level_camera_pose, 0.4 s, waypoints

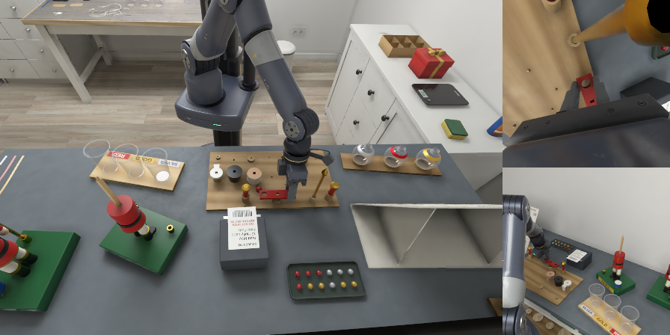R 137 617 380, 1 96 -28, 4 -28 -96, 28. Base. Camera 667, 3 79 61, 100 -3 0
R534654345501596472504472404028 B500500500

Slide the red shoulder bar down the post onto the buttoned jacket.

R525635342501596472505472404001
